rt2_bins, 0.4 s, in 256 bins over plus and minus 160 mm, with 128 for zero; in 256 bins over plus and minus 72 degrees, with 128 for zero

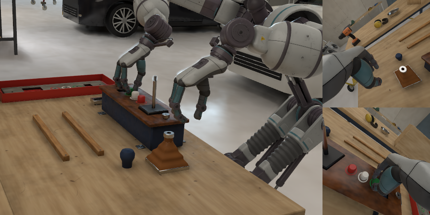R 693 76 126, 1 0 -100, 98 19 1, 14, tips 22 37 153, 33 70 154, 5 73 154. L 653 595 199, 1 0 -100, -98 -19 -1, 34, tips 21 -30 154, 30 -85 155, 6 -85 154. Base. Camera 1107 1713 606, -30 -90 -31, -95 30 6

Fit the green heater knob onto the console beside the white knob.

0 128 128 122 128 128 128 255 128 128 128 128 128 129 128 128 128 128 128 128 128 128 128 181 128 128 128 128 128 128 128 128 128 128 128 128
